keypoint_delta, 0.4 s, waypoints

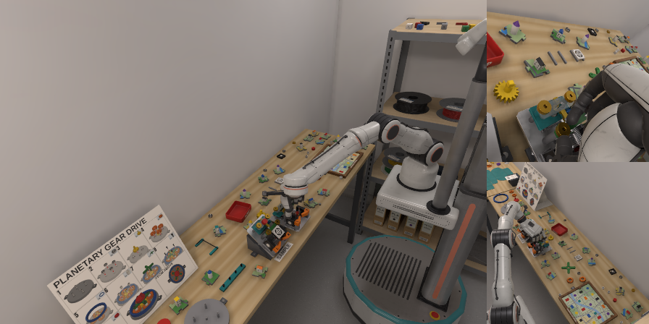R 121 936 1035, 0 100 2, 6 -2 100, 10, tips 26 44 154, 25 88 156, 9 63 93, -14 60 81, -32 59 73. Base. Camera 1004, -4 54 84, 100 8 0

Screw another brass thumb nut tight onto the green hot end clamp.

R495500502504500493498501502t499499500i500502500m500499511r500498509l501498508 B500500500
